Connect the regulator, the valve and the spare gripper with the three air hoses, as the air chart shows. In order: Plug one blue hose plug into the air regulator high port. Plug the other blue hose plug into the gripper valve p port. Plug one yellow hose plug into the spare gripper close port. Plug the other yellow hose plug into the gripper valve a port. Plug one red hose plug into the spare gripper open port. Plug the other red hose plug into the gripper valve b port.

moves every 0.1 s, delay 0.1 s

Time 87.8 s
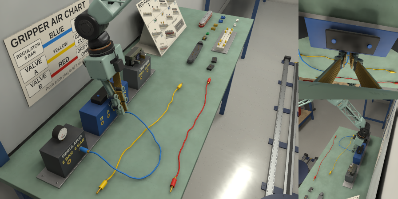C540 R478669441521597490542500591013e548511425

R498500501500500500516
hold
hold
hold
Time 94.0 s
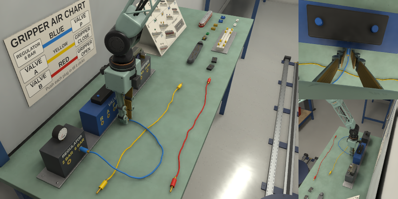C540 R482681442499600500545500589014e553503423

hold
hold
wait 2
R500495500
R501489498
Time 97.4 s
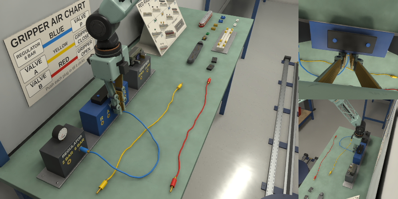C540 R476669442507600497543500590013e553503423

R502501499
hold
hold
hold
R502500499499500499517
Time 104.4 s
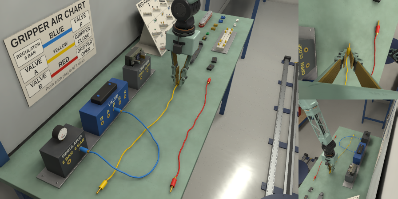C540 R539672495500600500591500458013e586485460

R494481503500483499500
R492492504500481499500
R491497505500481500500
R491500505500481500500
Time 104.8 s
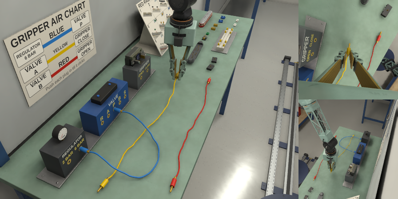C540 R536667496501600500598499480013e587483458

R491500506500481500500
R491500505500481500500
R491501504500481501500
R491500505501481501500
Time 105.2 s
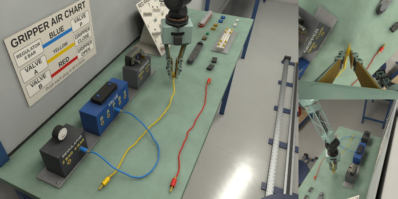C540 R532667498501600500599499513013e585485459

R491500505501481501500
R491500505500481501500
R490500505500481500500
R490500505500482500500
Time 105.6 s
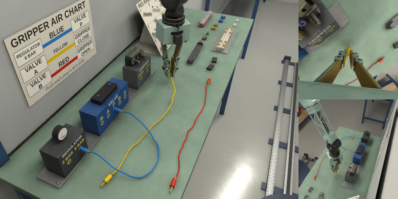C540 R528667501500600500592500540013e584487460

R491500504500482500500
R491500505501481501500
R491500505500481501500
R492501504500481500500
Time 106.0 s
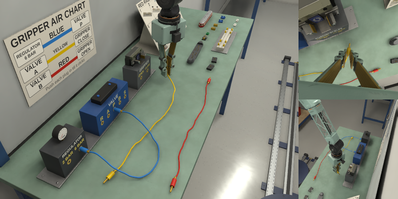C540 R525667502500600500579500561013e583488460

R492502505500481500500
R491504505501481501500
R490504505501482501500
R489503505500484501500
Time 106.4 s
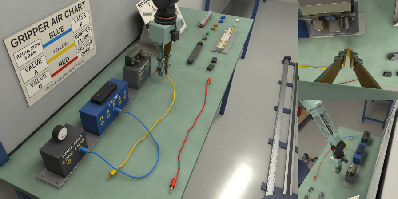C540 R521668504500600500558500581013e581491461

R489502505500487500500
R492502504500492500500
R495501502501496500500
R498500501501498501500
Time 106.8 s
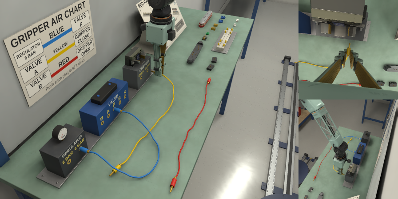C540 R517669506500600500544500590013e578494462

hold
hold
hold
R498500502499499499500
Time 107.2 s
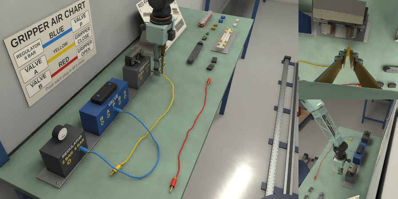C540 R517669506499600501543499590013e579493462

R496500503498499498500
R494501504498499498500
R492500504
R492500504
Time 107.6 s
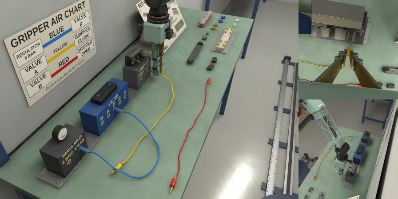C540 R515669508502600499542501591013e578496463

R492500503
R492501503
R491500504
R490500505
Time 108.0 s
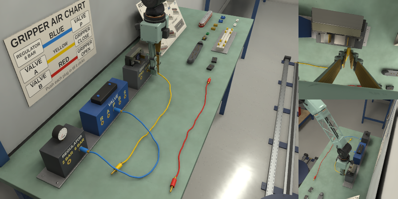C540 R511669509502600499542500591013e576498464

R490500505
R490500505
R489501505
hold
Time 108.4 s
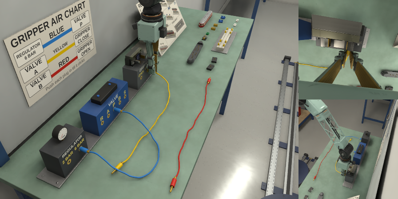C540 R509669510503600498542501591013e574500465

R494500503
hold
hold
R497500502
R500500500
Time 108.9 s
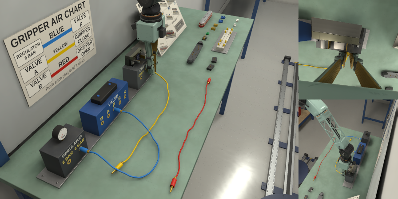C540 R509669510503600498542500591013e574500464

R501499500
R501499499
R501499499
hold
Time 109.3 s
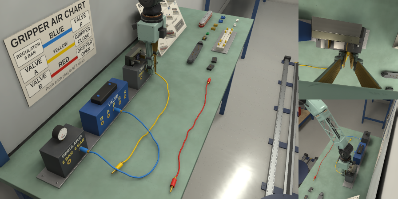C540 R509669510501600499542500591013e575499464

hold
R502499499500500500517
hold
hold
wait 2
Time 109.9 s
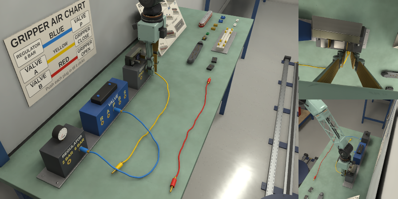C540 R509669510501600499542500591030e575499464

hold
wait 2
R502495499
R505490497
R506484494500498500500
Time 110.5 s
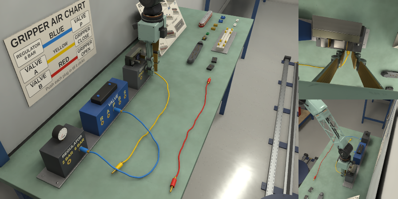C540 R510668510501600499542500591030e576497463

R506483490500496500500
R502488481500492500500
R497493474500489500500
R492498464500487499500
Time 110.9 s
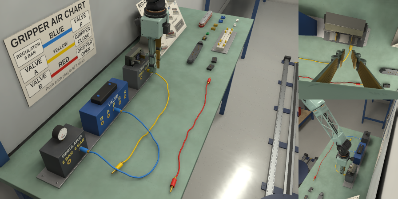C540 R512662504500600500534500594030e578491458

R488500457499486499500
R487500450499486499500
R487500449499486500500
R487500447499486500500
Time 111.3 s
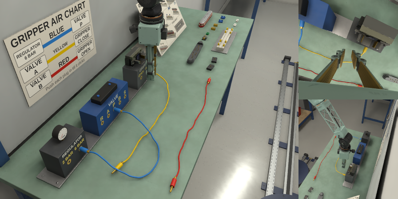C540 R506662485501600500514500599030e574488446

R486500447499486500500
R486500447499486500500
R487500447499486500500
R486500447499486500500
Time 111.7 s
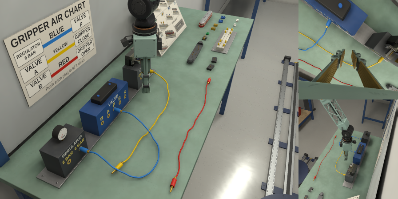C540 R501662463501600501493499600030e569486432

R486500447498486500500
R486500447498486500500
R487499448498486501500
R486500448499486501500
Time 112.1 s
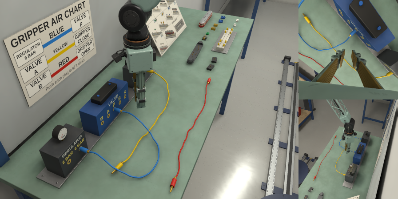C540 R495662440501600501472499596030e565486418

R487500448499486501500
R486500447498486500500
R486500447498487500500
R486500448498487500500
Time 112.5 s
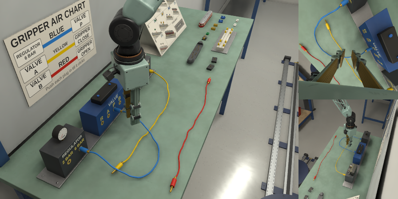C540 R489661418501600501453500588030e562486404

R487501449499486501500
R488503454499486501500
R490507459498486501500
R492514468498486500500
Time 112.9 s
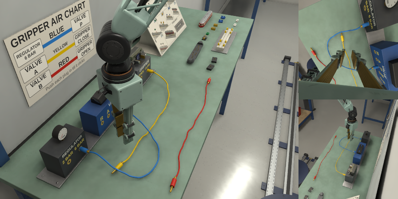C540 R484662399501600502438499579030e560488394

R494519476498487500500
R495518485499488501500
R498515493499491501500
R500511497499494501500
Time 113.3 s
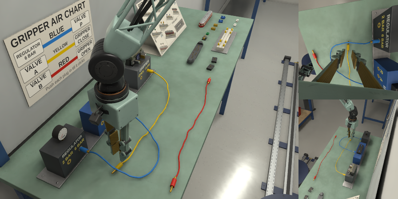C540 R481669388501600501423500563030e555494387

R500507499499497501500
R500502500
hold
hold
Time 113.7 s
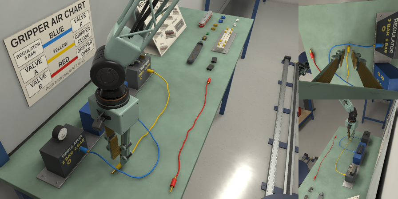C540 R481672387500600500420500560030e554495387

hold
R500505500
R500511500
R499515500499499500500
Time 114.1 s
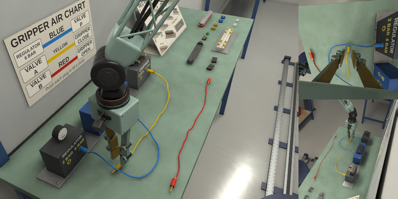C540 R481674387500600500420500560030e553496387

R500516500
R500514500
R500511500
R500506500
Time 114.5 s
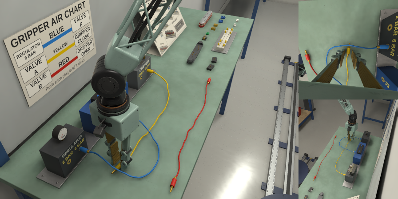C540 R480680387500600499420501560030e550500388

R500504500
R500502500
hold
R500500500500500500470
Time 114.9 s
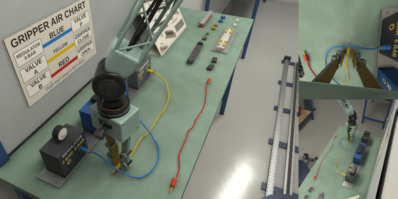C540 R480681387500600499420500560030e550501388

hold
hold
hold
hold
hold
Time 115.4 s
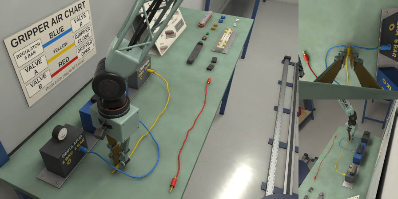C540 R480681387500600499420500560013e550501388

hold
hold
R500493500
R501485501500501500500
R501473504500506500500
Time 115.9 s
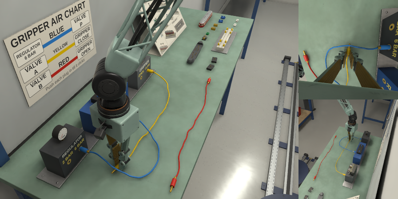C540 R480679387500600499420500560013e551499388

R500466507500511500500
R500466512500515499500
R501474516500518499500
R501485520500519499500
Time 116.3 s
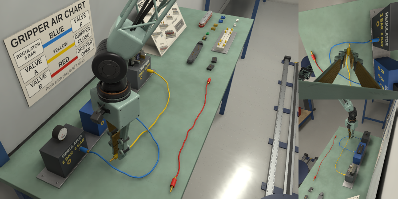C540 R481666391499600499432500573013e558490391

R501492523500520499500
R501497524500520499500
R501500525500519500500
R502500524501519500500
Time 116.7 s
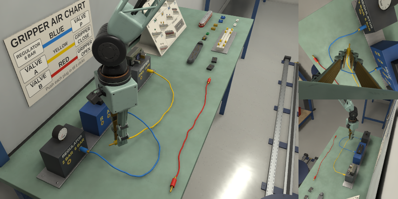C540 R481663399500600499453501588013e559489395

R502500524501519500500
R502500524501519500500
R501500525501519500500
R501500525501519500500
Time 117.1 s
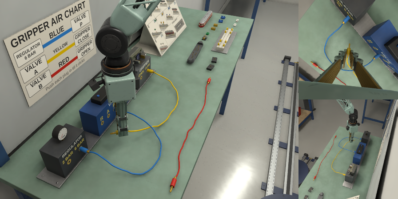C540 R482663409500600499480501598013e559489402

R501501524500519500500
R502504522500519500500
R502507521501519500500
R499510519501519500500
